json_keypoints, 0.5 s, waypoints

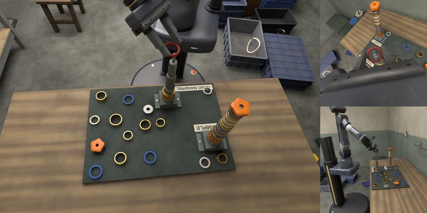R 433 5 297, 32 69 -65, 91 -41 1, 47. Base. Camera 820 31 674, -47 -5 -88, -18 98 4
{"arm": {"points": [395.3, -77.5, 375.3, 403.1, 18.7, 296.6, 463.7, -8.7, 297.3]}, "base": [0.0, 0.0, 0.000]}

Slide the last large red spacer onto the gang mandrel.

{"arm": {"points": [398.8, -67.2, 241.4, 411.8, 26.7, 162.8, 462.2, 3.9, 163.3]}, "base": [0.1, -0.1, 0.000]}
